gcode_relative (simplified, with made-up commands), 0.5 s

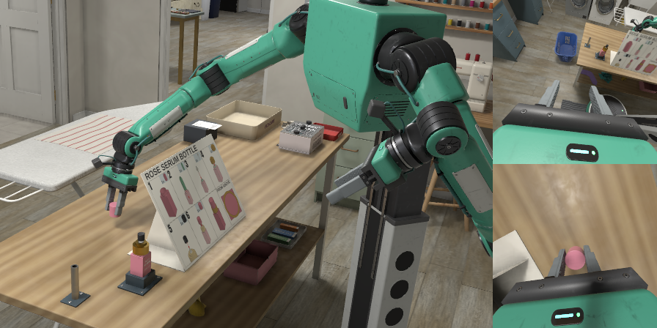R 619 -400 70, 23 12 -97, 46 -89 0, 35. L 398 475 492, 54 -50 -68, -68 -74 0, 60. Camera 976 1333 923, -39 -85 -36, -92 39 7

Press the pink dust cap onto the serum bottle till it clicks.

T1 G91 G1 X60.4 Y82.4 Z44.2 A0.0 B0.1 C1.7 S24.0
T2 G91 G1 X0.7 Y0.5 Z-0.4
